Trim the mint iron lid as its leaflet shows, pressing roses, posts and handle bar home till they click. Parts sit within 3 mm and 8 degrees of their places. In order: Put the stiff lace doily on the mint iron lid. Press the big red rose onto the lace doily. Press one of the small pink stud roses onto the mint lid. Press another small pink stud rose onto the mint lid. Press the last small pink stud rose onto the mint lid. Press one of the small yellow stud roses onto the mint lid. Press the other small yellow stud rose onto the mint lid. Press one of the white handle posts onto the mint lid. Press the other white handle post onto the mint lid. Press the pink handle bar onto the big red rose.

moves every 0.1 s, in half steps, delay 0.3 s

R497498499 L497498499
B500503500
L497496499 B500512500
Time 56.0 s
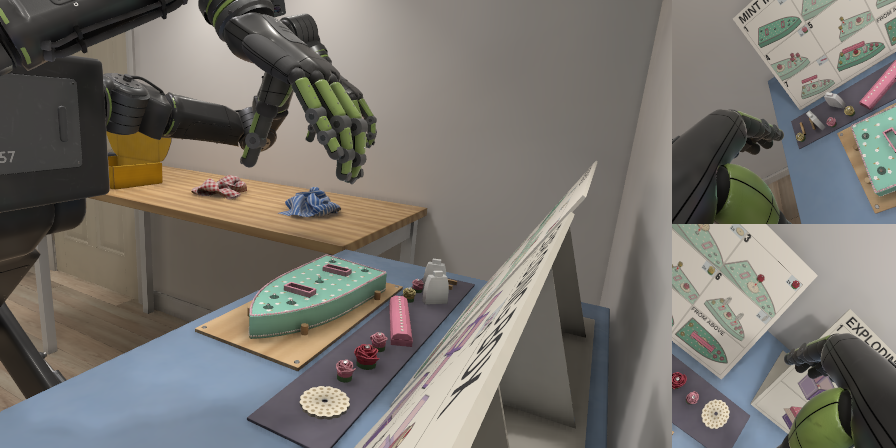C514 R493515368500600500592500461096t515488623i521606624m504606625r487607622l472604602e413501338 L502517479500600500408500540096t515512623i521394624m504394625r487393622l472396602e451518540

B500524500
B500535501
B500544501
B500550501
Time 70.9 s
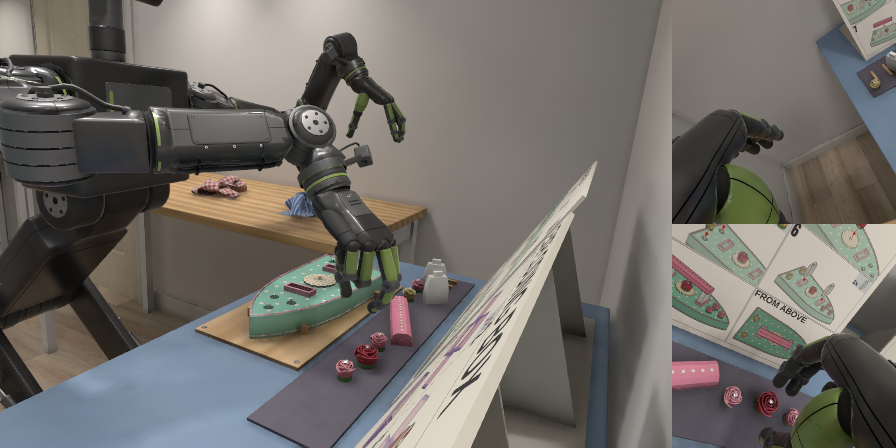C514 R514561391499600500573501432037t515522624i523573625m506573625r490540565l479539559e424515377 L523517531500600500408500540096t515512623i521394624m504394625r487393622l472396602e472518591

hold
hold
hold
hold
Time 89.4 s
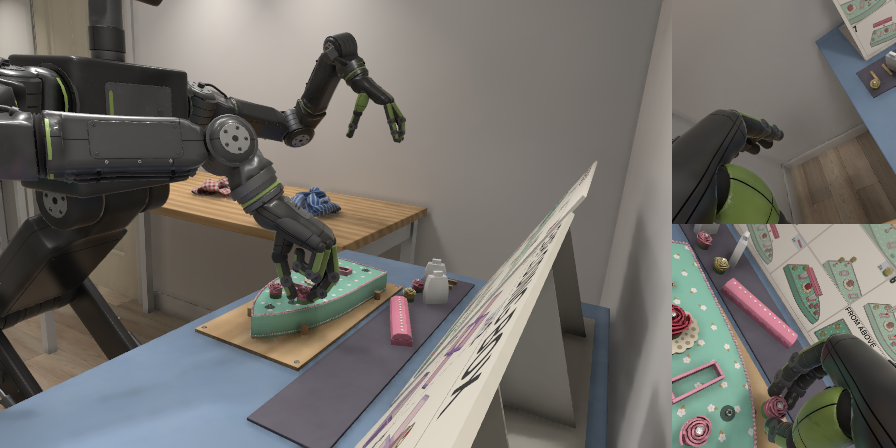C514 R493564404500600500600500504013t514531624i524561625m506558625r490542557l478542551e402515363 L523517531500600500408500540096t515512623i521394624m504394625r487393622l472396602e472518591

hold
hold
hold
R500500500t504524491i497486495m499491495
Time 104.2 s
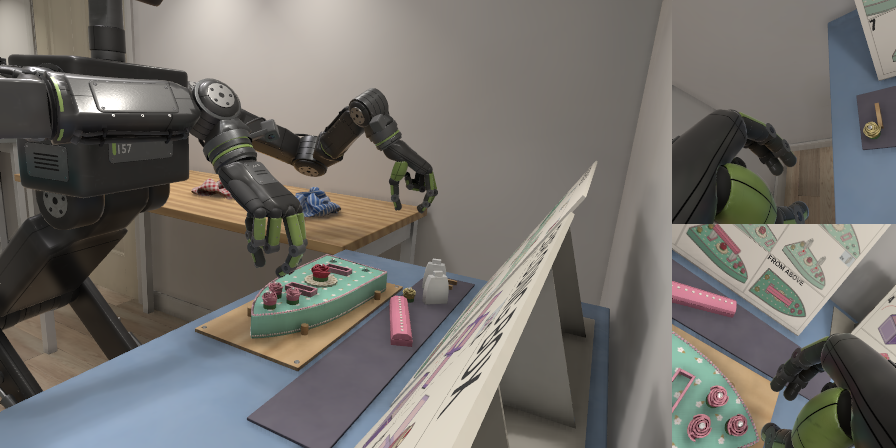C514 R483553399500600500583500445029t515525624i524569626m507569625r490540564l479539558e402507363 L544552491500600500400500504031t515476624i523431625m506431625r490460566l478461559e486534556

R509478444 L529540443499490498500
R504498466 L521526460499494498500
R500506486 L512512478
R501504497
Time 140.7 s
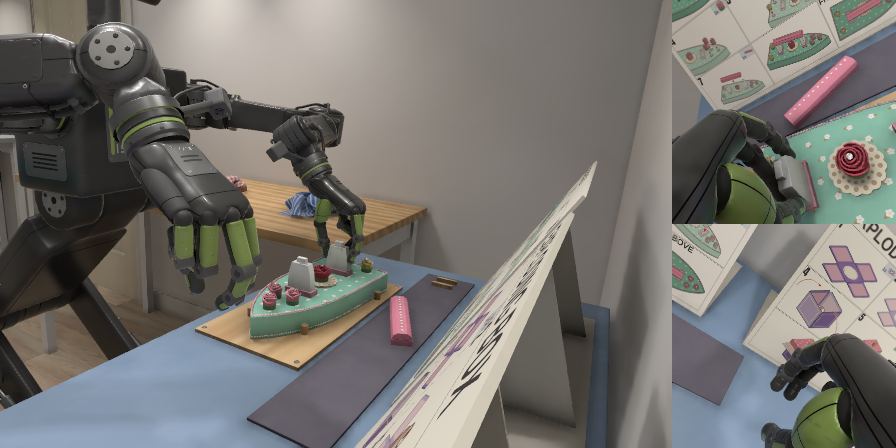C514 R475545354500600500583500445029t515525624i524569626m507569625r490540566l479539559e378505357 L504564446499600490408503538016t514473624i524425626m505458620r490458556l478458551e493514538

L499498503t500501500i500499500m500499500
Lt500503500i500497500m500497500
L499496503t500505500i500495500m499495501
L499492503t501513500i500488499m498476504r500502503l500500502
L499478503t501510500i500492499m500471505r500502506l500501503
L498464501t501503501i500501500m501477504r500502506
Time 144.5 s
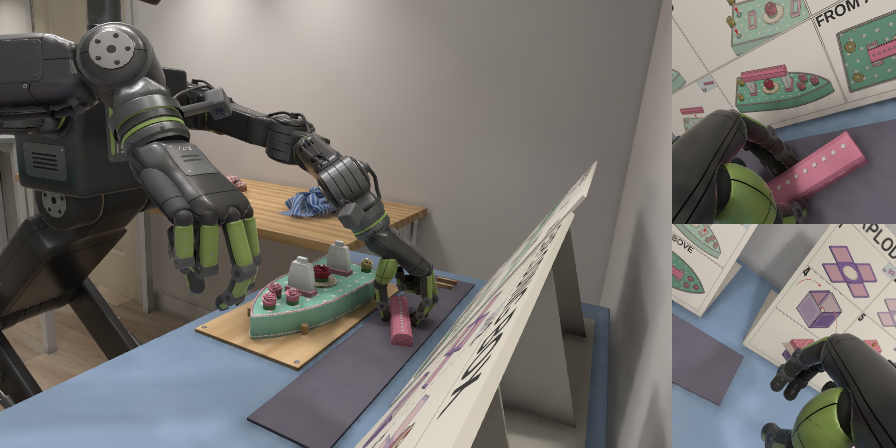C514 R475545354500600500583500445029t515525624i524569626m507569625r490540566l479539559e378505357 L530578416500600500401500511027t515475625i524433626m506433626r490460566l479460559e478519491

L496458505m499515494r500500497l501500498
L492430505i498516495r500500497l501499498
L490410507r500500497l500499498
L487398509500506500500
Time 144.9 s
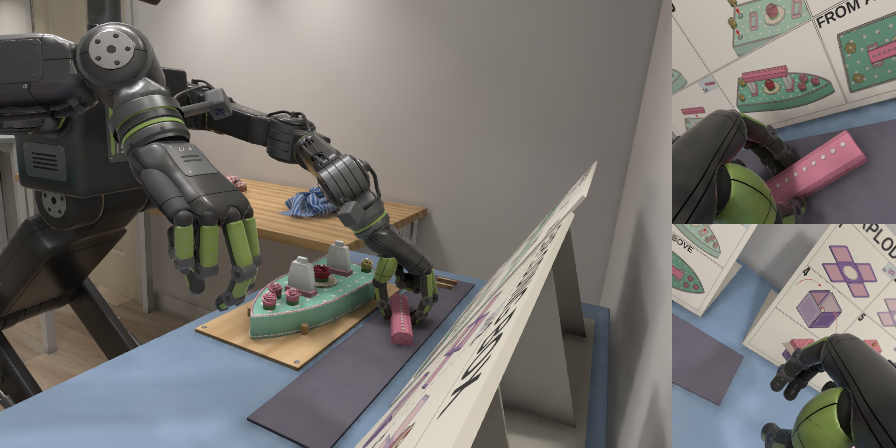C514 R475545354500600500583500445029t515525624i524569626m507569625r490540566l479539559e378505357 L529577416500600500401500511024t515473624i523434625m507434625r490460562l479460556e479518492

L480398513498514501500r500499497l500500498
L459416525498524501500e530456550
L436440537500532500500l500499498e534466573
L420468546500534500500e531484580
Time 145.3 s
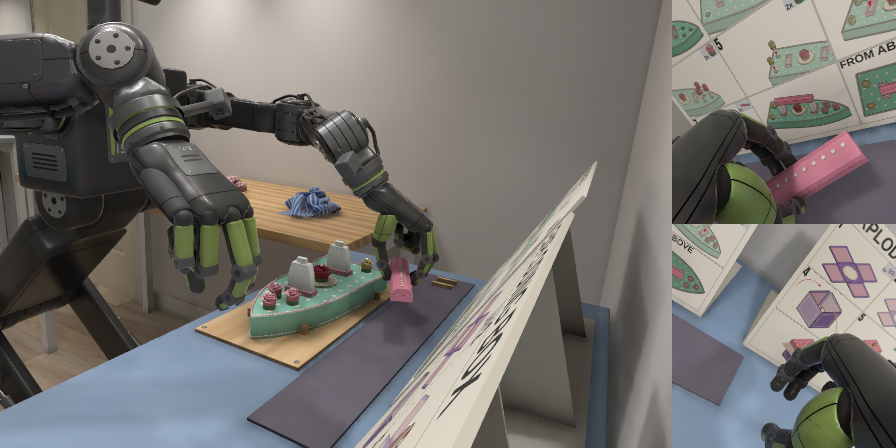C514 R475545354500600501583500445029t515525624i524569626m507569625r490540566l479539559e378505357 L528559416500600500401500513024t515473624i524434625m506434625r491460559l479459554e482509496

L411492551501534502500r499499499l500499499e526502572
L412510548501532502500e519510562
L420524543501528502500e514514553
L446534531501516502500r500498499
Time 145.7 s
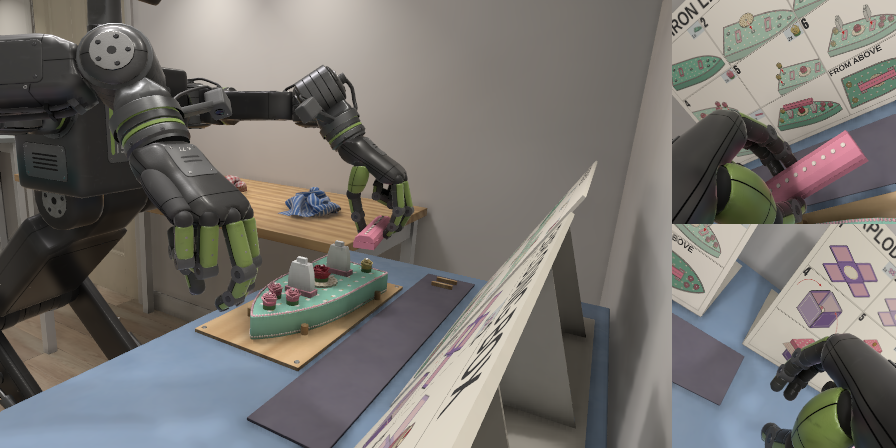C514 R475545354500600501583501445029t515525624i524569626m507569625r490540566l479539559e378506357 L515546423501600499406501533024t515473624i524434625m506434625r491459557l478459552e489502511

L474534515501506502500
L489522505
hold
hold
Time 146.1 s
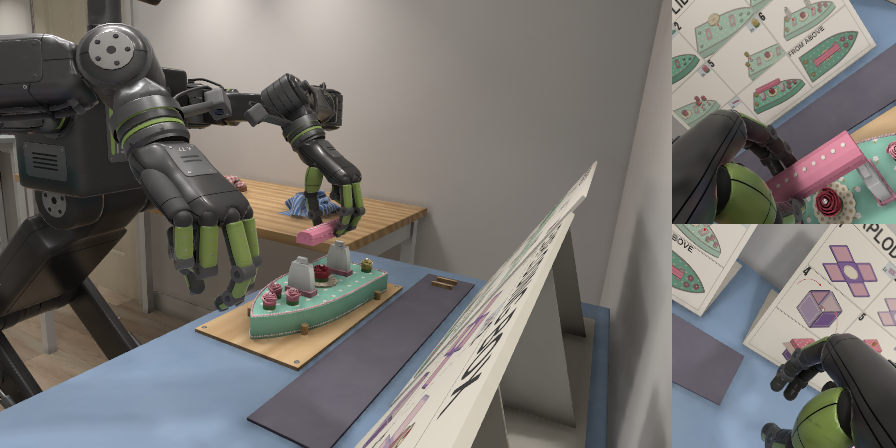C514 R475545354500600500583500445029t515525624i524569626m507569625r490540566l479539559e378505357 L499550432501600499414501551024t515473624i524434625m506434625r490458556l478458551e492504522

L499500503
hold
L499498503
L499498503
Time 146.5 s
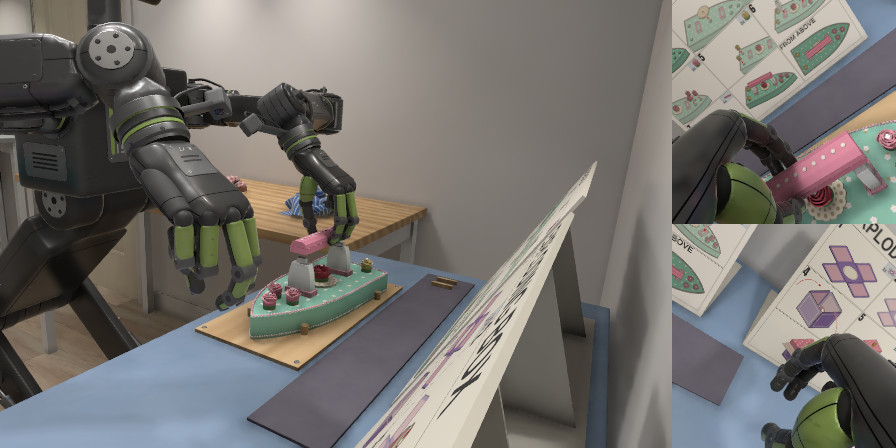C514 R475545354500600500583500445029t515525624i524569626m507569625r490540566l479539559e378505357 L498553433500600500414500551024t515473624i524434625m506434625r490457556l478458551e493506523

hold
L501498502
hold
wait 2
L498500504
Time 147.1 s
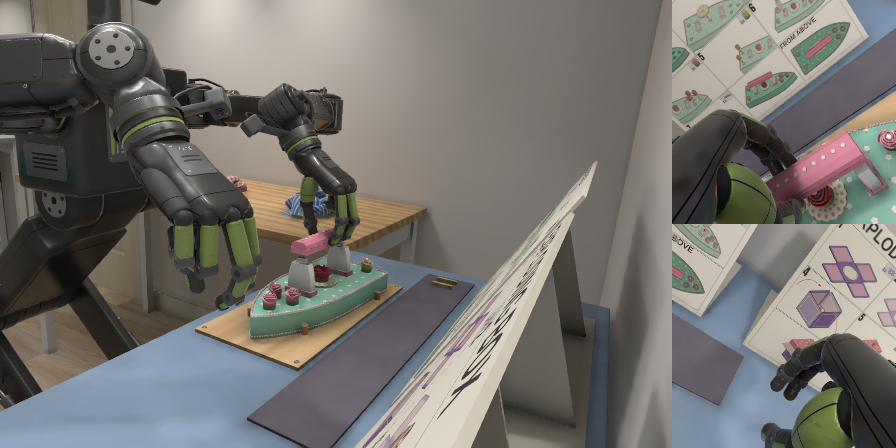C514 R475545354500600500583500445029t515525624i524569626m507569625r490540566l479539559e378505357 L498553433500600500414500551024t515473624i524434625m506434625r490457556l478458551e493506523

L496504505497500499500
L496508505496500498500
L498510504
L499510503
L498510501
L498510501
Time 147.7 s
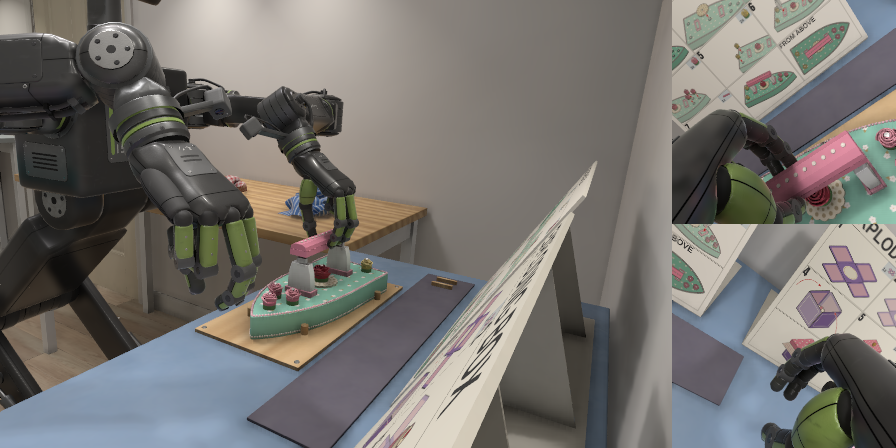C514 R475545354500600500583500445029t515525624i524569626m507569625r490540566l479539559e378505357 L498554433501600498414501551024t515473624i524434625m506434625r490457556l478458551e493507523

L497508502
L498508504
L499512503
L499518503
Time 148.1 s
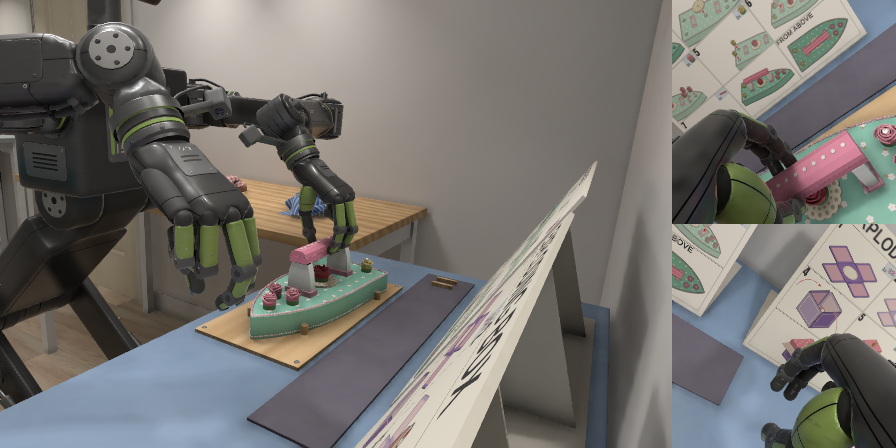C514 R475545354500600500583500445029t515525624i524569626m507569625r490540566l479539559e378505357 L498557433501600498414502551024t515473624i524434625m506434625r490457556l478458551e493509523

L499522503
L498526504
L498530504
L501498502500500500500
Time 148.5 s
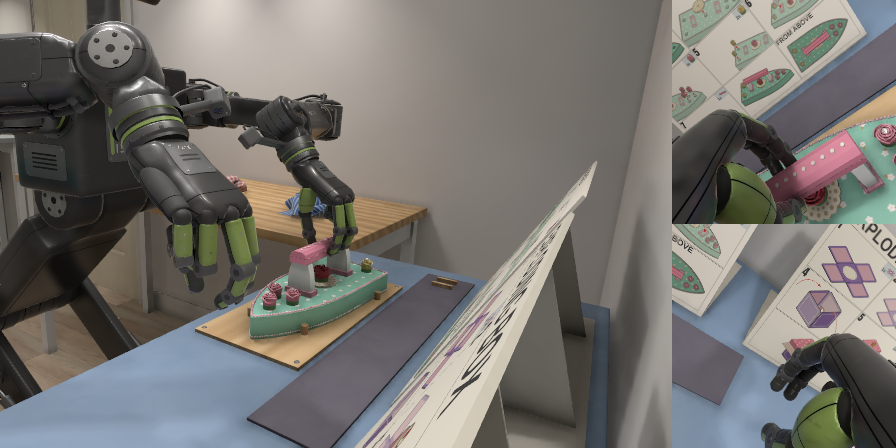C514 R475544354500600500583500445029t515525624i524569626m507569625r490540566l479539559e378505357 L498557433502600498414503552024t515473624i523434625m506434624r490457556l478458551e493510523

L499496503501500502500
hold
hold
hold
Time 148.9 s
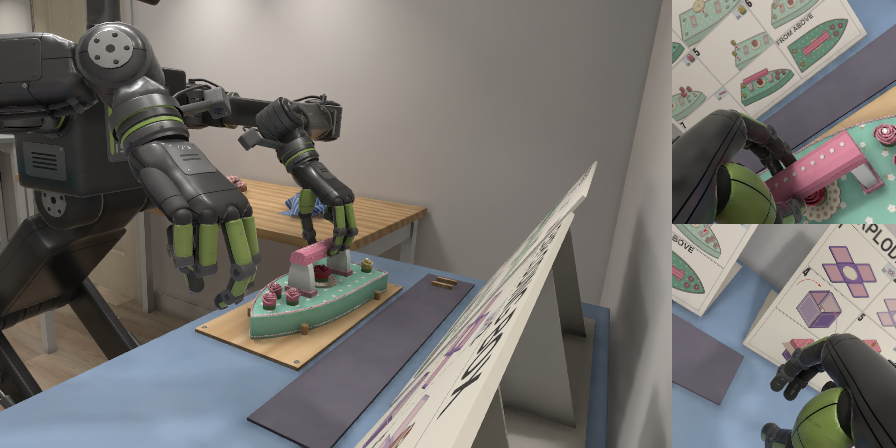C514 R475545354500600500583500445029t515525624i524569626m507569625r490540566l479539559e378505357 L498557433502600497414503551024t515473624i523434625m506434625r490457556l478458551e493510524

hold
L498500504t502479493i499510497m499510496
L498498504t500495499i500502499m500502499
L498496504t500502500i500499500m500499500
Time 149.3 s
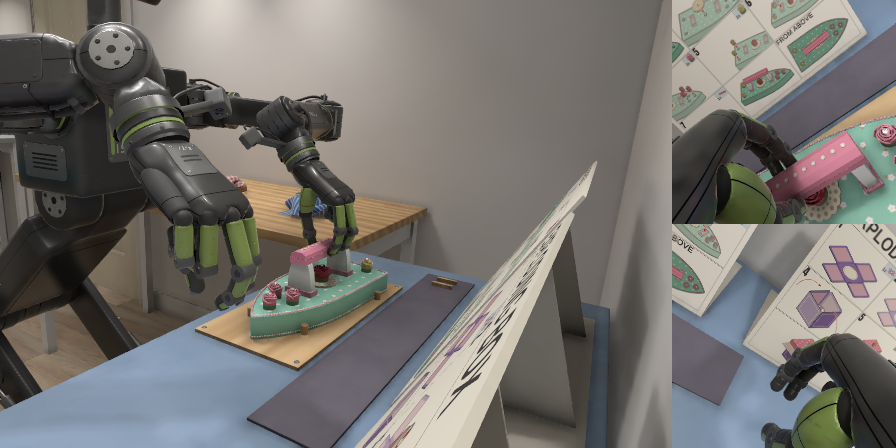C514 R475545354500600500583500445029t515525624i524569626m507569625r490540566l479539559e378505357 L498557433501600498414502551024t515473624i523434625m506434625r490457556l478458551e493510524

Lt500504500i500497500m500497500
L498494504t500507500i500494500m500494500r500501501l500500501
L499492503t500506500i500493500m500493500r500502504l501502503
L498478501t500503500i500497500m500497500l500501503
L499464503t500505500i500495500m500495500r500502506l501502505
L503442508t500510500i500490500m500490500r500500504l500501504
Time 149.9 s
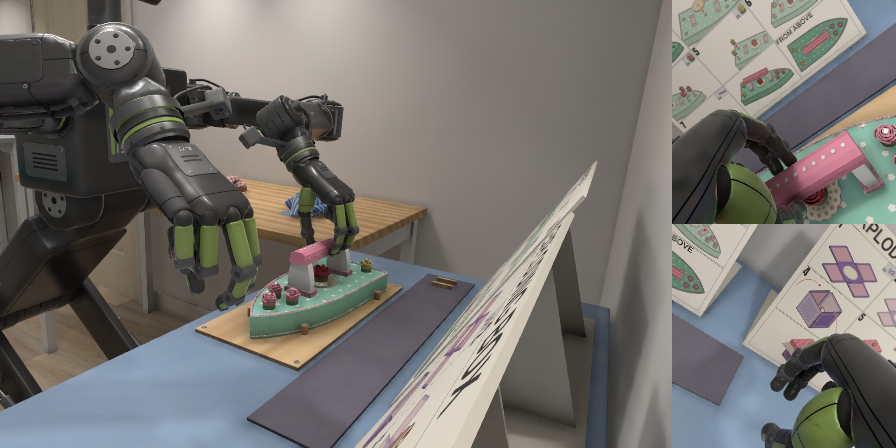C514 R475545354500600500583500445029t515525624i524569626m507569625r490540566l479539559e378505357 L498557433501600498414502552032t515477624i524430625m506430625r490457556l478458551e493510524

L510428519r500500503l500501504
L524434544r500500502l500500502e504460538
L538448568r500501503l500500502e505472562
L544456579r500500502l501500501e502482573
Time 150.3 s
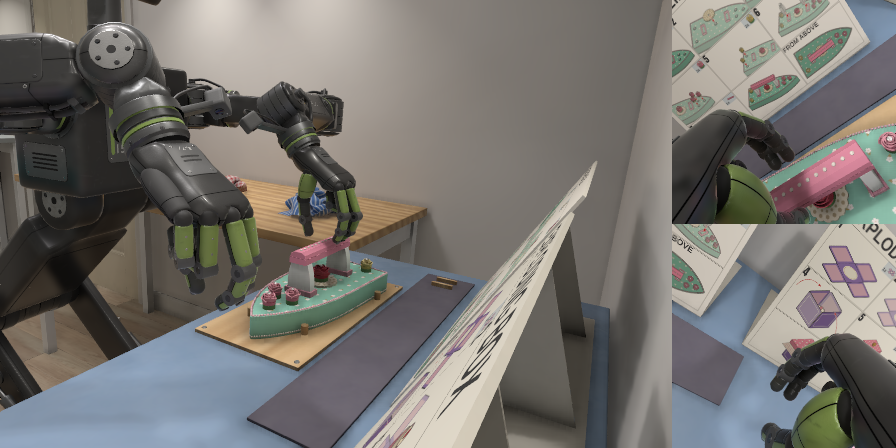C514 R475545354500600500583500445029t515525624i524569626m507569625r490540566l479539559e378505357 L498549433501600498414502551048t515484624i524422625m506422625r490460562l479461557e493506524

L547458579r500500502
L544462574
L538468566
L526486547
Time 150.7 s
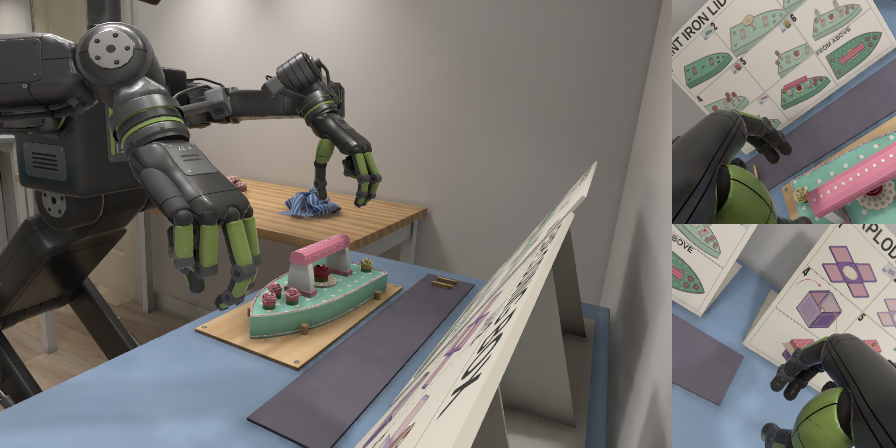C514 R475545354500600500583500445029t515525624i524569626m507569625r490540566l479539559e378505357 L506537446501600498414502551059t515490624i524416625m506416625r490460565l478461559e494500537

L514502529
L504508514
hold
L499498503
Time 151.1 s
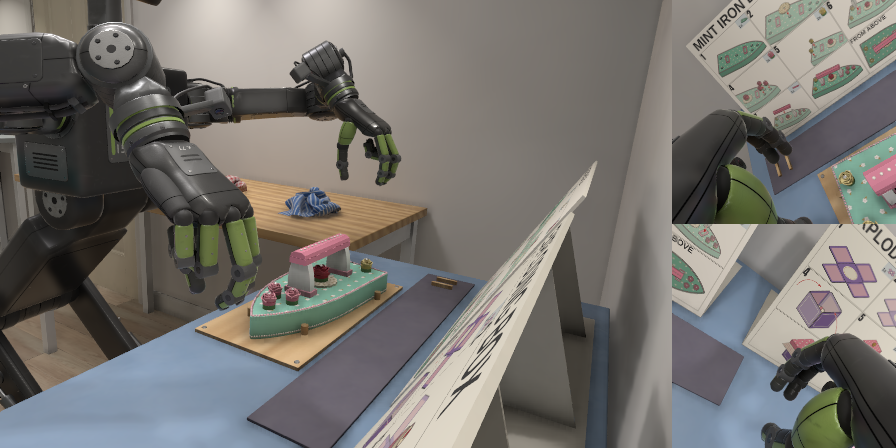C514 R475545354500600500583500445029t515525624i524569626m507569625r490540566l479539559e378505357 L514531459501600498414502551060t515491624i524416625m506416625r490460566l479461559e492499550

hold
L499498503
hold
hold
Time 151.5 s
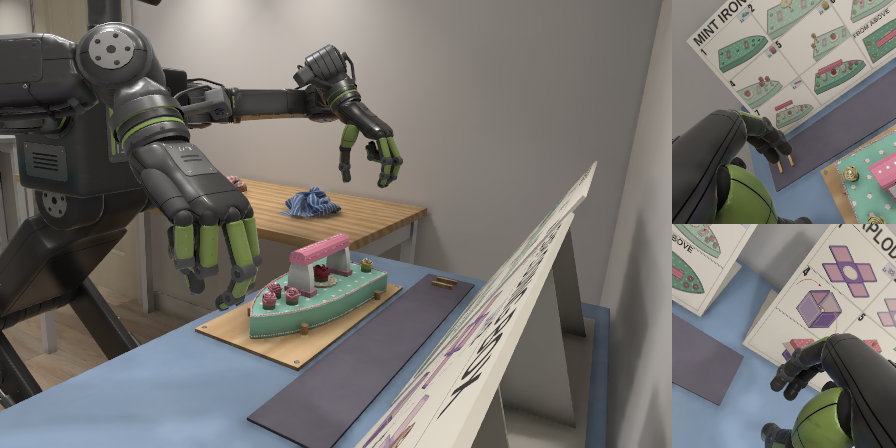C514 R475545354500600500583500445029t515525624i524569626m507569625r490540566l479539559e378505357 L515533461501600498414502551060t515491624i524416625m506416625r490460566l479461559e492500552

hold
hold
hold
hold
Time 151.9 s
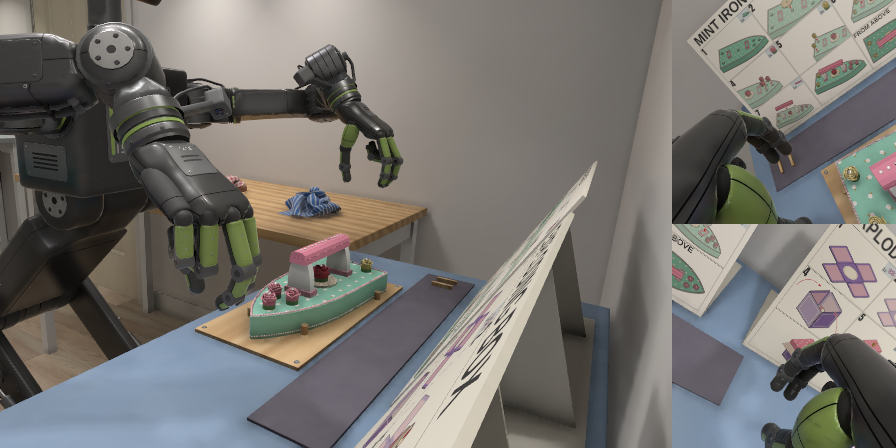C514 R475545354500600500583500445029t515525624i524569626m507569625r490540566l479539559e378505357 L515533461501600498414502551060t515491624i524416625m506416625r490460566l479461559e492500552

hold
hold
hold
hold
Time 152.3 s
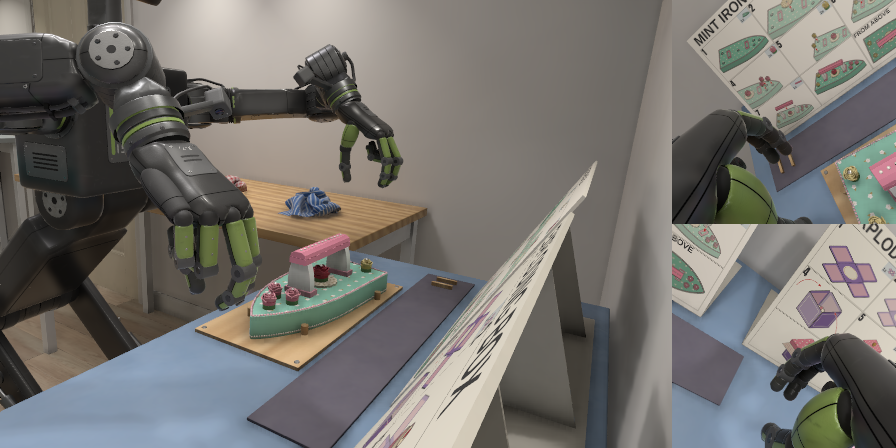C514 R475545354500600500583500445029t515525624i524569626m507569625r490540566l479539559e378505357 L515533461501600498414502551060t515491624i524416625m506416625r490460566l479461559e492500552

done
